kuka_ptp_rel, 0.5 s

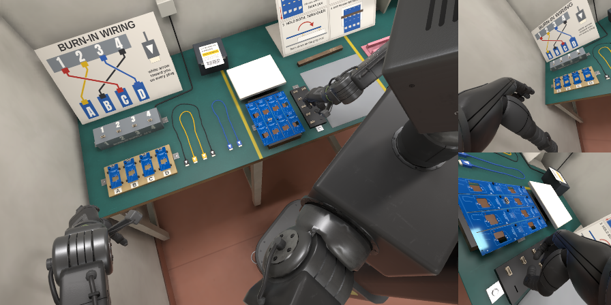R joints 35 77 -93 128 3 -56 94, 305 -298 854, -13 -3 -99, 98 -12 -13, 5, tips 15 27 90, 15 52 92, 5 36 62, -8 34 56, -18 33 50. L joints 31 109 -34 129 79 -47 38, 413 385 1157, 0 0 -100, -100 0 0, 81, tips 13 10 103, 18 -89 104, 3 -90 105, -11 -90 102, -24 -88 86. Torso joints 842. Base. Camera 113 267 1738, 33 -26 -91, -76 -65 -9

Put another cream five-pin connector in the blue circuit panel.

R: PTP_REL {A1 -4.44, A2 -2.47, A3 -2.41, A4 -2.91, A5 -8.56, A6 -8.83, A7 18.87}
R: GRIP(4.7)
